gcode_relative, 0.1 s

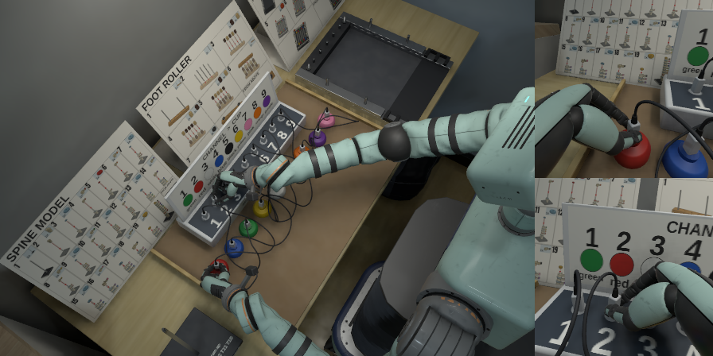R 620 130 78, 20 64 -74, 98 -19 10, 0, tips 19 32 103, 13 49 106, 6 38 53. L 519 276 52, 44 -59 -68, -82 -58 -3, 1, tips 15 -29 104, 13 -47 105, 5 -38 53. Base. Camera 161 461 1273, 29 -34 -90, -83 -56 -5

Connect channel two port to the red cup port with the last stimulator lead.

T1 G91 G1 X-0.6 Y0.0 Z0.2
T2 G91 G1 X0.0 Y-0.2 Z0.5 A0.0 B0.0 C0.0 S0.0
